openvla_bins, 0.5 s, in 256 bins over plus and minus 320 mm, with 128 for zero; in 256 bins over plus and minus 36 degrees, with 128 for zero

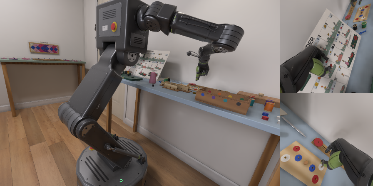R 435 -109 962, -13 93 34, 58 -21 79, 16, tips 15 25 125, 15 69 125, 6 43 74, -10 40 66, -21 39 59. L 15 -364 1267, -9 95 29, -99 -5 -13, 13, tips 15 -27 124, 15 -67 125, 6 -44 74, -10 -41 66, -21 -40 60. Base. Camera 1005, 9 -95 -28

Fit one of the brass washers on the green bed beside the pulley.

175 142 115 123 185 147 45 128 128 128 128 128 128 128 128 128 128 128 128 128 128 128 128 128 128 128 128 128 33 128 128 128 128 128 128 128 128 128 128 128 128 128 128 128 128 128 128
